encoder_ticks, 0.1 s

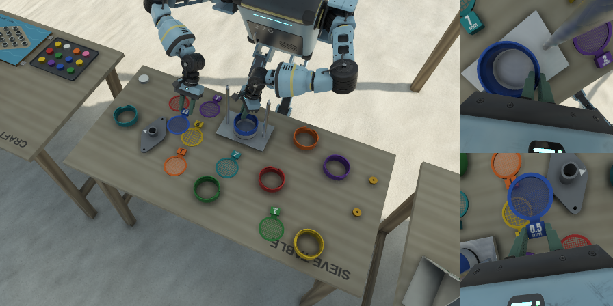R joints 136 40 -119 107 67 -58 76, 594 -202 86, 47 0 -88, 1 -100 0, 35. L joints 124 22 -105 105 81 -64 36, 498 20 62, 17 -19 -97, -75 -66 0, 9. Torso joints 369. Base. Camera 1358 346 1241, -48 -21 -85, -42 91 1
3590,2498,690,3260,2814,1386,2909,35,3458,2303,859,3240,2971,1318,2457,9,369,0,0,2048

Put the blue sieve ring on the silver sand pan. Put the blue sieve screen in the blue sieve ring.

3590,2498,690,3260,2814,1386,2910,0,3458,2303,859,3240,2971,1318,2457,24,369,0,0,2048
